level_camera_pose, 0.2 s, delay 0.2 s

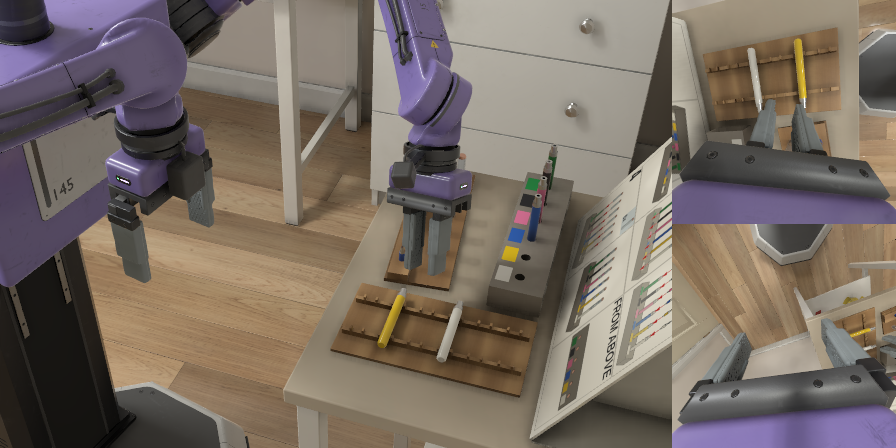R -178 620 743, 0 100 0, 52 0 85, 94. L 109 779 888, -3 92 -38, -79 21 57, 25. Base. Camera 856, 0 63 78, 100 1 0
R455655436500600500552500585094 L527695472497592462421521557025 B500500500

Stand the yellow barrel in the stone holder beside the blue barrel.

L520698466483582446409507540025
